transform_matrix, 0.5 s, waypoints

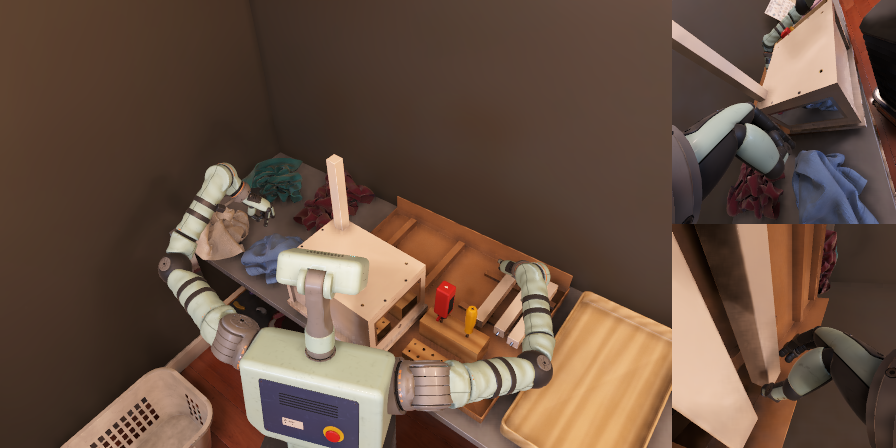R 693 -416 59, 61 -31 -73, 41 91 -5, 45, tips 13 11 105, 18 68 105, 4 69 105. L 526 335 280, 0 0 -100, -23 97 0, 0, tips 18 -37 68, 15 -40 104, 5 -37 62. Base. Camera -496 -314 1373, 67 27 -69, 29 -95 -9
right matrix: -0.679 0.407 0.612 0.693 0.266 0.912 -0.312 -0.416 -0.685 -0.049 -0.727 0.059; gripper: 0.045; thumb: 0.013 0.011 0.105; index: 0.018 0.068 0.105; middle: 0.004 0.069 0.105
left matrix: -0.972 -0.235 0.000 0.526 -0.235 0.972 0.001 0.335 0.000 0.001 -1.000 0.280; gripper: 0.000; thumb: 0.018 -0.037 0.068; index: 0.015 -0.040 0.104; middle: 0.005 -0.037 0.062
base: 0.000 0.000 0.000

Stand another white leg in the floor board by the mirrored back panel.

right matrix: -0.678 0.407 0.612 0.693 0.266 0.912 -0.312 -0.416 -0.685 -0.049 -0.727 0.035; gripper: 0.046; thumb: 0.013 0.010 0.105
left matrix: -0.972 -0.235 0.001 0.526 -0.235 0.972 0.001 0.335 -0.001 0.001 -1.000 0.280; thumb: 0.018 -0.037 0.067; index: 0.014 -0.040 0.105; middle: 0.004 -0.036 0.062
